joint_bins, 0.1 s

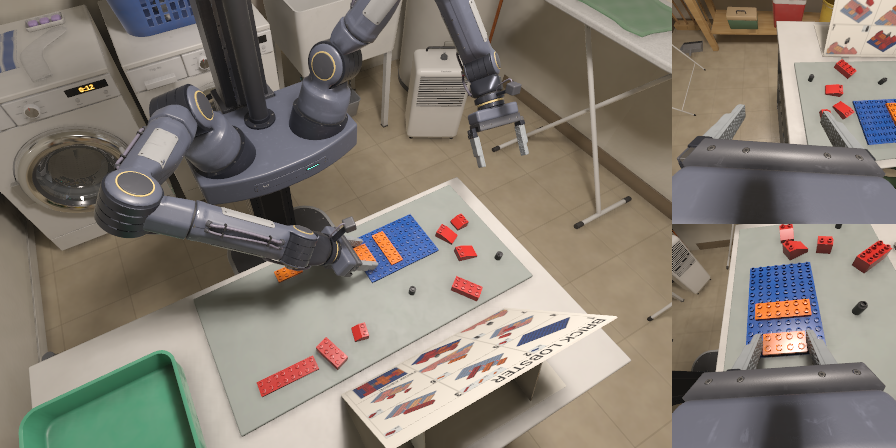R joints 22 67 40 99 -26 22 112, 470 47 892, 2 73 -68, 100 -3 0, 63. L joints 27 20 -25 113 84 39 46, 458 450 1003, 75 -14 -64, -18 -98 0, 110. Torso joints 579. Base. Camera 909 -254 1748, -52 27 -81, 49 87 -2

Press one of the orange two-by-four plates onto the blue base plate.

128 128 128 128 128 128 128 122 128 128 128 128 128 128 128 255 128 128 128 128
